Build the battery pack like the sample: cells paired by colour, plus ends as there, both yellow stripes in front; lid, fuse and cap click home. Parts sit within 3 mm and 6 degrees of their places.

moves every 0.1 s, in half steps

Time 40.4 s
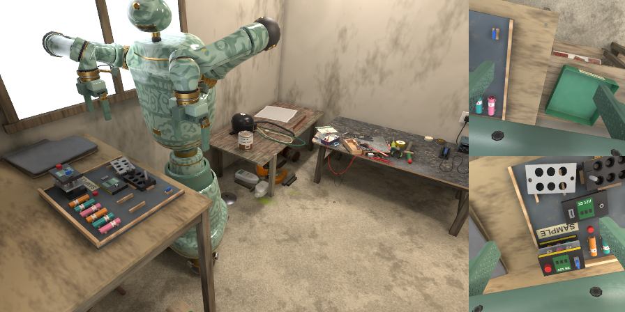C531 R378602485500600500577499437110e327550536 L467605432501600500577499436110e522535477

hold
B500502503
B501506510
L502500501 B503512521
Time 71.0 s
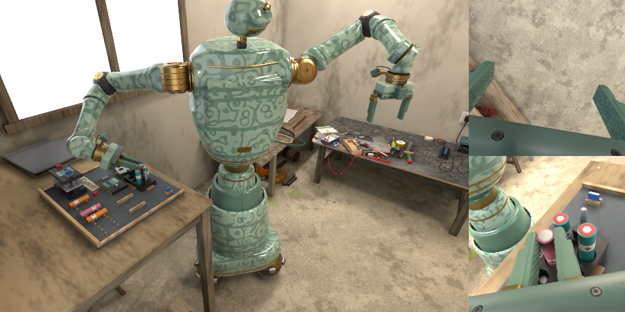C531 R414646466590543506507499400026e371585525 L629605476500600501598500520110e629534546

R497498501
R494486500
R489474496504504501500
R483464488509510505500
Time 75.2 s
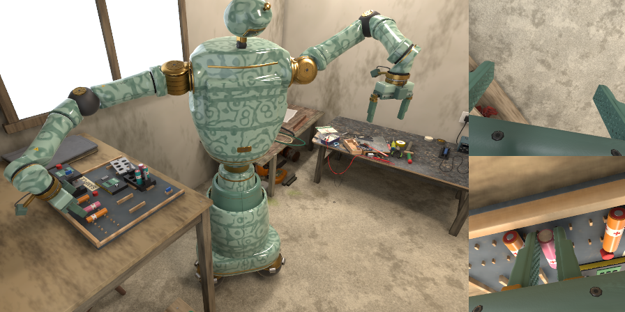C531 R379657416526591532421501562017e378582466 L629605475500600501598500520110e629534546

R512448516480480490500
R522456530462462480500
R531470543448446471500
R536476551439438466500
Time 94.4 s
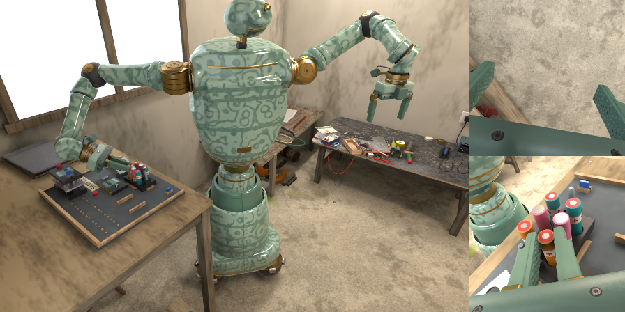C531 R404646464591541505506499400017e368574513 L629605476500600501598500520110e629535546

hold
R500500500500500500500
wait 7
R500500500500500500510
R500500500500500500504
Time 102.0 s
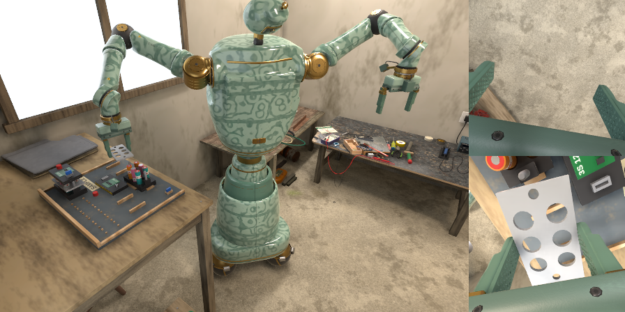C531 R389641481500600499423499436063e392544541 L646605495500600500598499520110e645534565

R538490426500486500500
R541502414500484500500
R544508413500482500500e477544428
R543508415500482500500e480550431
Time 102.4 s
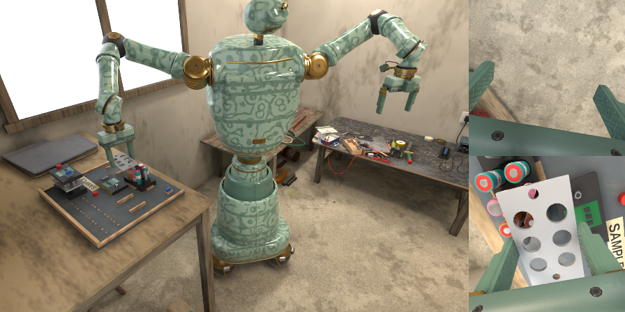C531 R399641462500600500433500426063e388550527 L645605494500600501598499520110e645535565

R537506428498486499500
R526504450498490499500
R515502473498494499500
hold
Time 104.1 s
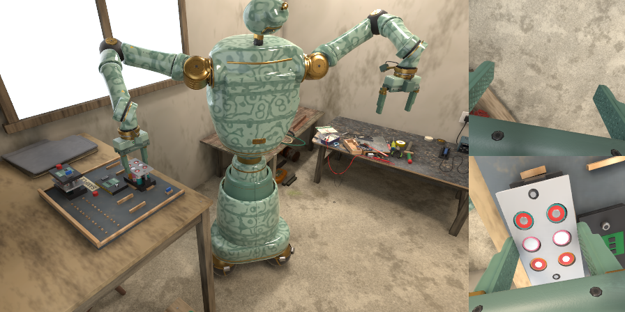C531 R410646463500600499436500423063e386554521 L645605494500600501598500520110e645535565

R500528500
R500530500
R500526500
R500518500
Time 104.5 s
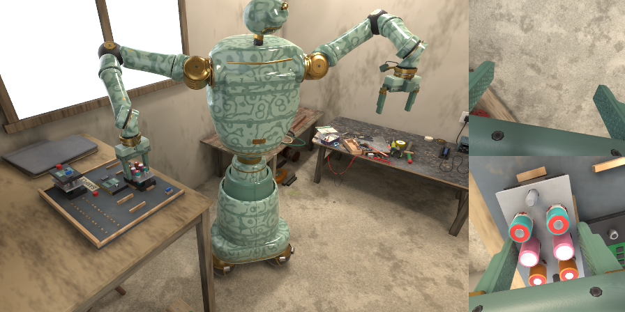C531 R410653463500600499436500423063e386557518 L645605494500600501598500520110e645535565

R500508500
hold
hold
R499500502500500500511
hold
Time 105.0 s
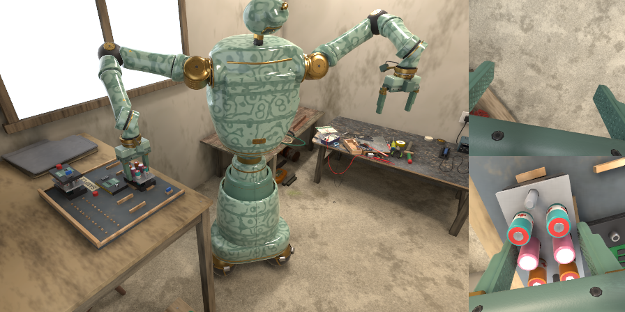C531 R410653463500600499436500423071e386557518 L645605494500600501598500520110e645535565

hold
hold
R500496500
R500486500
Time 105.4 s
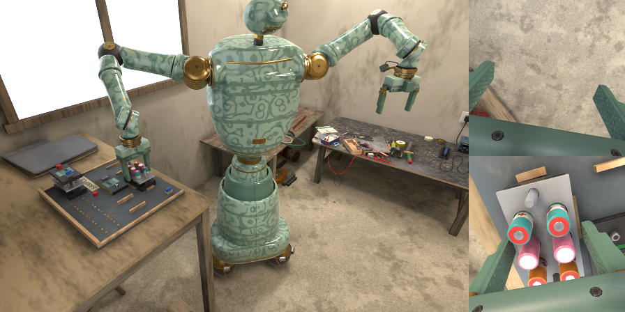C531 R410653463500600499436500423074e386557518 L645605494500600501598499520110e645535565

R500474500
R500456500e502486520
R498440499e504482526
R484440499
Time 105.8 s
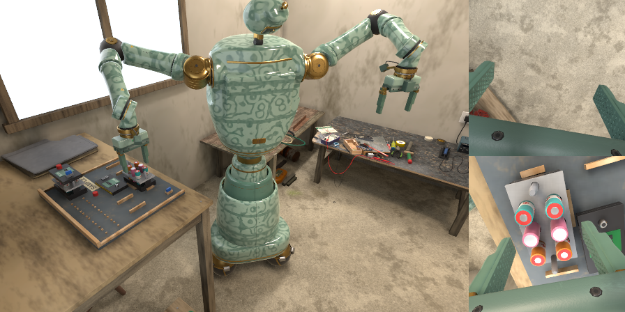C531 R410642463500600499436499423074e386554522 L645605495500600501598500520110e645534565

R466448496500498500504
R440466492500496500500
R419488489502494501500
R413516490502494501500
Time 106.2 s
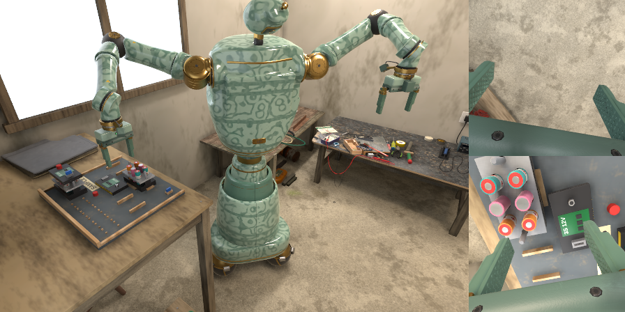C531 R396637461500600500439500421078e388550525 L645605495500600500598500520110e645535565

R419542491500496500500
R435556492500496500500
R453560496
R473550498499498502500
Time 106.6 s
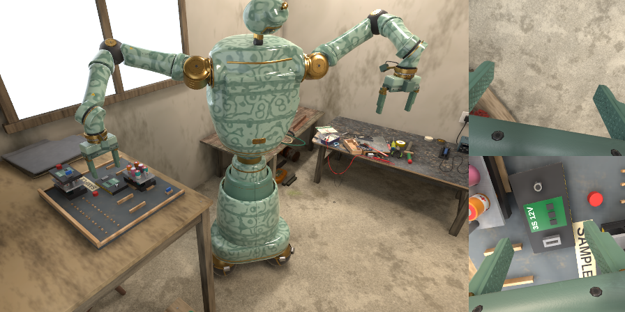C531 R383649459501600500440501420078e386555521 L645605494500600501598500520110e645535565

R492534500
R500516500
R502506501
hold
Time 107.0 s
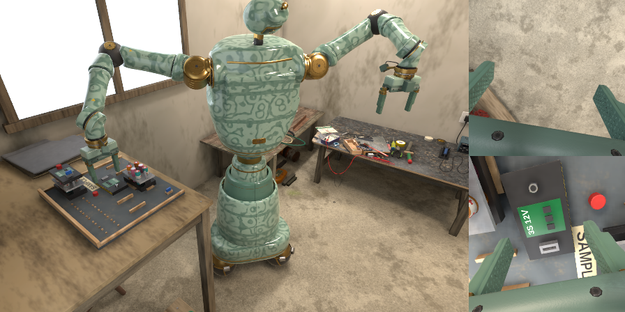C531 R383652459500600500441500419078e386557519 L645605494500600501598500520110e645535565

hold
R499512502
R501524503
R501534503e496520492
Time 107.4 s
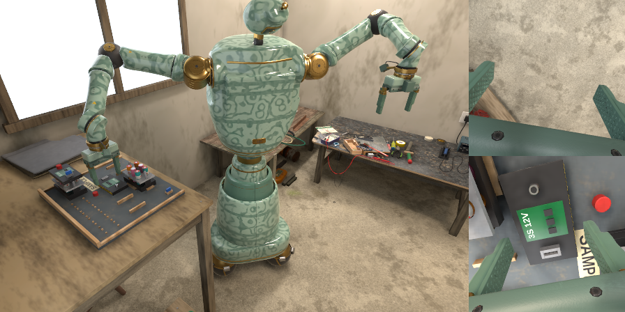C531 R383656459500600500441500420078e386558518 L645605494500600501598500520110e645535565

R501534503
R501528503
R501518503499500502500
R500508500
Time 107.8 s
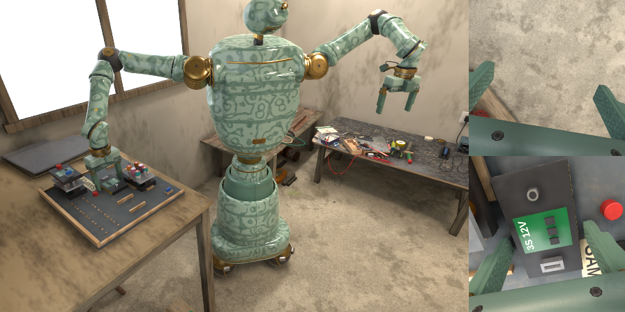C531 R383661459499600499441499420078e385561517 L645605494500600501598500520110e645535565

R500502500500500500460
R499500502500500500460
R499500502500500500460
R500500500500500500490
R500498500500500500490
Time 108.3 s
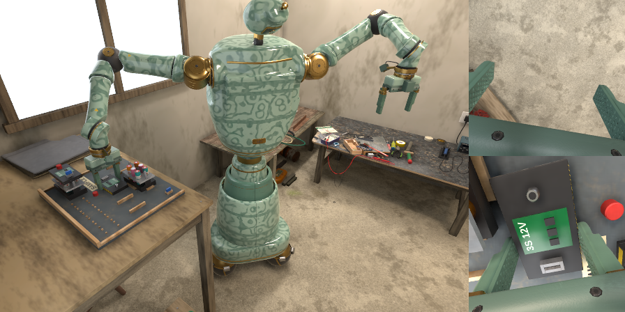C531 R383661459499600499441499420064e385561516 L646605494500600501598500520110e645535565

R500488500500500500490
R502472501
R506444500
R507422498500502500500
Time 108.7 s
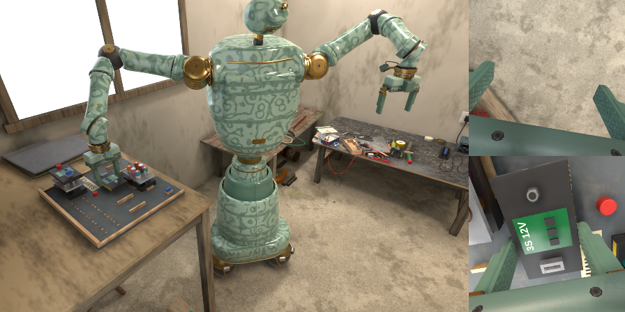C531 R384655459499600499441499420064e385558519 L645605494500600501598499520110e645535565

R511422499500514500500
R513432500501530498500
R514460496501556498500e502494515
R516484497498582499500e498508506
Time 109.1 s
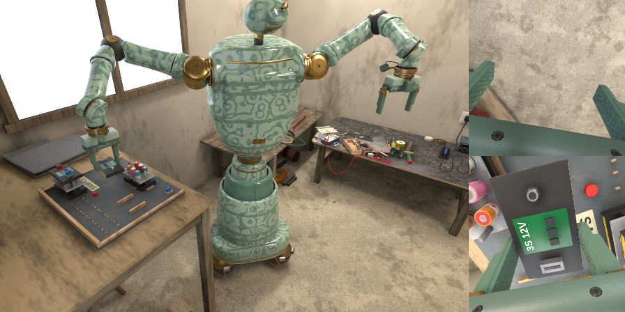C531 R386641459499600499428499430064e387553523 L646605494500600501598499520110e645534565

R516498497498594499500e498510499
R516498497500596500500e498506499
R518498497500596500500e498506499
R518500497499598502500e498508499
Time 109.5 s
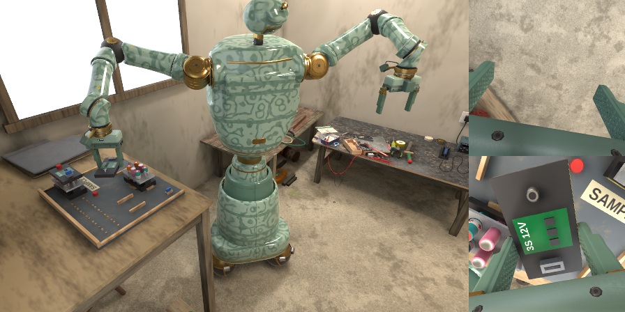C531 R389641458500600500400500493064e386554524 L645605494500600501598499520110e645534565

R516500497497600501500
R516500497498598499500
R515500498500600500500
R518500497500598500500
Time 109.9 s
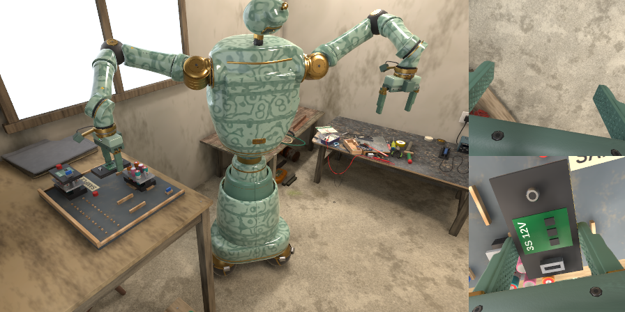C531 R393641458500600500428500569064e386556523 L645605494500600501598499520110e645535565

R518498497498598499500e497510501
R518498497498600499500e497512501
R518498497500600500500e496514499
R518500497500600500500e497514497
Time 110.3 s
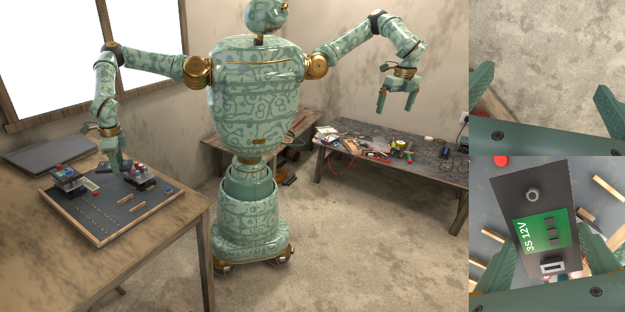C531 R397641457500600499493501600064e385558523 L645605495500600501598500520110e645535565

R516500497500598500500
R515500498500592500500
R511498497500572500500
R509498499500546500500
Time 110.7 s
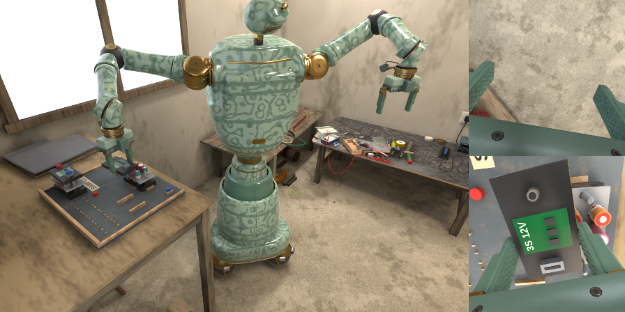C531 R400641456500600500555501583064e385560522 L645605494500600501598500520110e645535565

R504498499500524500500
hold
hold
R517500507
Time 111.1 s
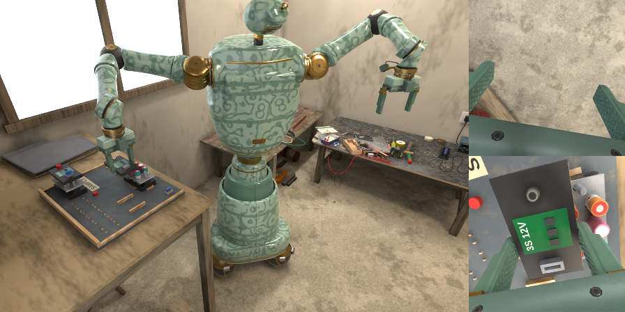C531 R401641456500600500564500577064e385560522 L645605494500600501598500520110e645535565

R535502515498500499500
R548502521
R552502521499500497500
R539506514
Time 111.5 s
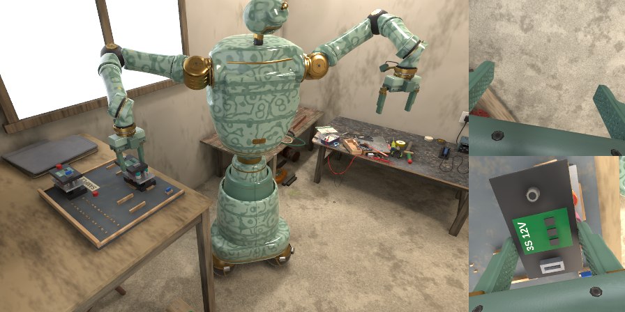C531 R410641460500600498564501577064e385559523 L646605495500600501598499520110e645535565

R520512508
R509518505
R501520503
R498516499
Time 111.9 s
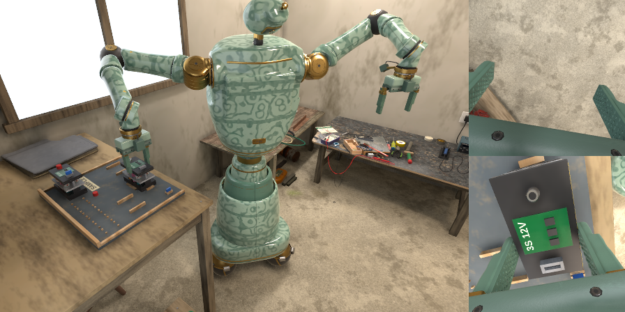C531 R413644461501600499564501577064e385560522 L645605494500600501598500520110e645534565

R497516501
R497518501
hold
hold
R499508502
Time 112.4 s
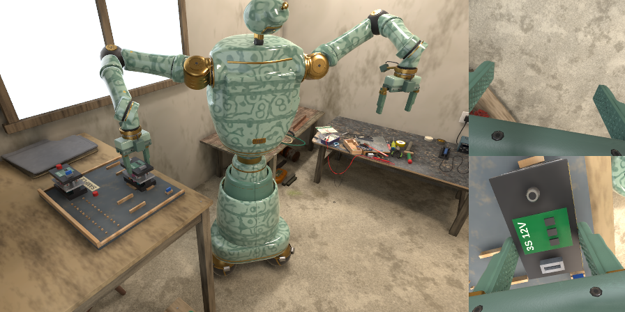C531 R413645461501600499564500577064e385560522 L646605495500600500598500520110e645535565

R499502502500500500510e498506506
R500500500
hold
hold
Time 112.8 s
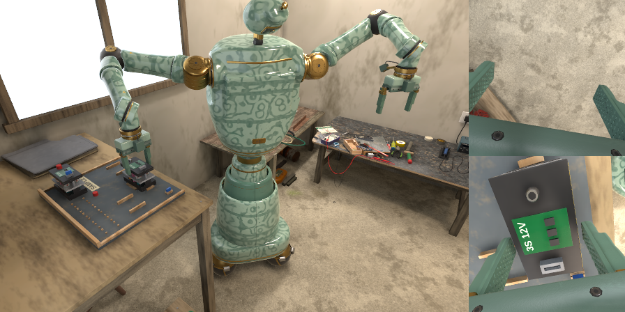C531 R413645461501600499564500577074e385561522 L645605494500600501598499520110e645534565

R497496501
R497486501
R503472499
R518460491
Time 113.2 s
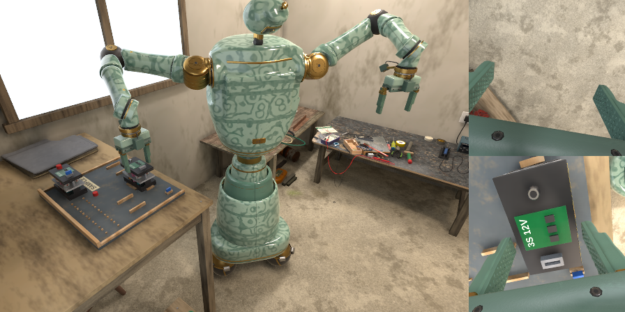C531 R413643461501600499564500577074e385560523 L645605494500600501598499520110e645534565

R535456482500498500460
R560466470500498500460
R577484461500498500460
R585512457500496500489
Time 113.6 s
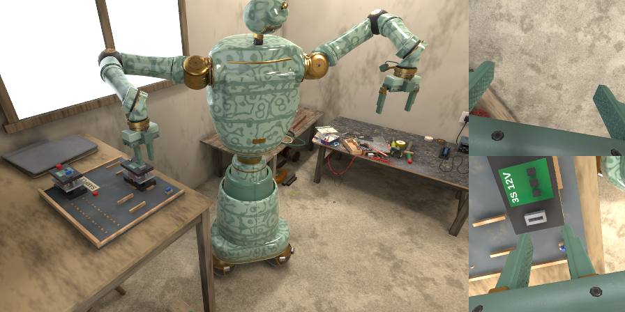C531 R424635455501600498563501578032e385564515 L645605495500600500598499520110e645534565

R580536458500496500500
R568552465
R552558474500498500500
R529550486
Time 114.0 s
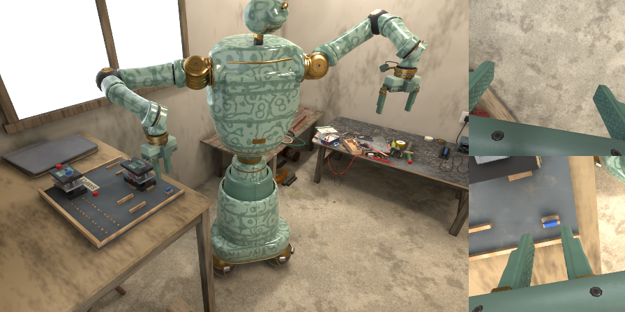C531 R439645448500600499561501579030e388577498 L645605494500600501598499520110e645534565

R512536495
R500518500
hold
hold
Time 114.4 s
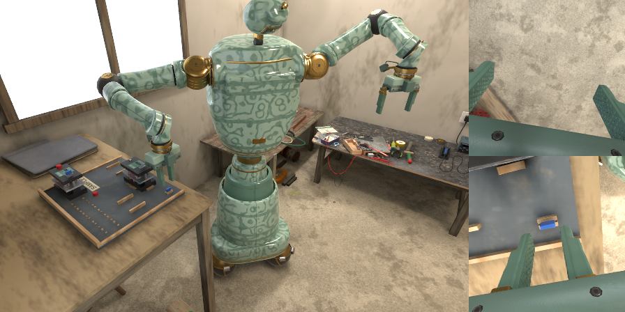C531 R441650447501600499561501579030e388580496 L645605494500600501598499520110e645534565

hold
R500512500499500502500
R502526501
R501536503501502503500
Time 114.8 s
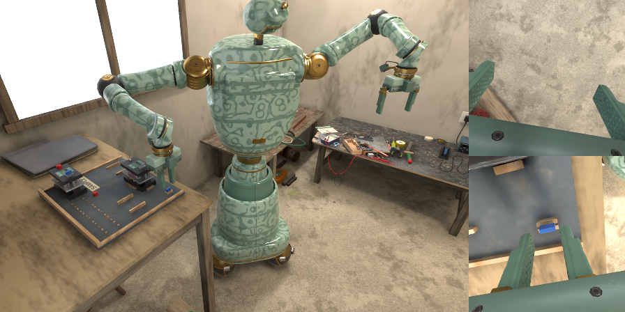C531 R441654447500600499561501579030e389581495 L645605494500600501598500520110e645534565

R499534502501502503500
R500528500
R499518502
R499508502
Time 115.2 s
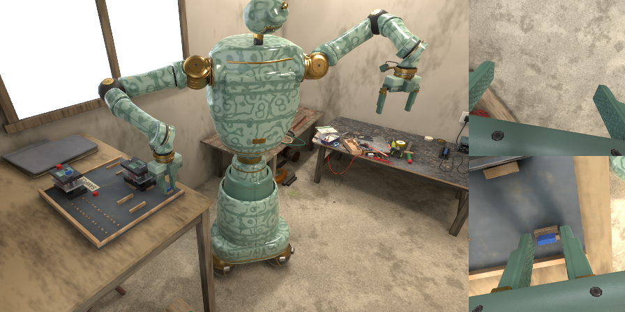C531 R441659447499600499562501579030e390583494 L645605494500600501598500520110e645534565

hold
hold
R500498500500500500470
hold
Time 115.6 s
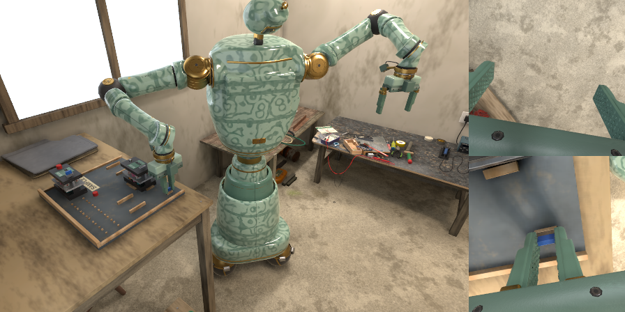C531 R441659447499600499562501579018e390584494 L645605494500600501598500520110e645534565

hold
R500500500
R500498500
R500490500
R497476501
R487458507
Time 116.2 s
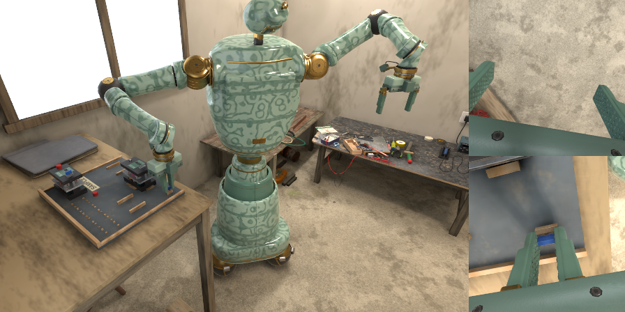C531 R441658447499600499562501579018e389583494 L645605494500600501598500520110e645534565

R472444514500502500500
R453438523
R434440532500504500500
R424440535
